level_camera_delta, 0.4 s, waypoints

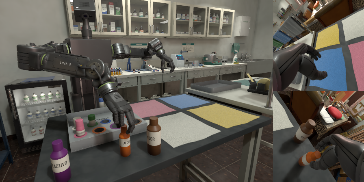R -49 227 450, 0 100 0, 73 0 -69, 39, tips 13 14 105, 20 65 106, 6 65 106, -8 34 56, -18 33 50. L 200 116 1014, 0 100 0, -84 0 55, 42, tips 12 -12 104, 20 -67 105, 5 -67 105, -9 -33 56, -18 -33 50. Base. Camera 327, -1 23 97, 100 4 0

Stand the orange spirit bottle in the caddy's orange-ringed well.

R500500500500500500492t500505500i500494500m500495500r500500500l500500499 L500500499500500500499t500500500i500501500r500500500l500500500
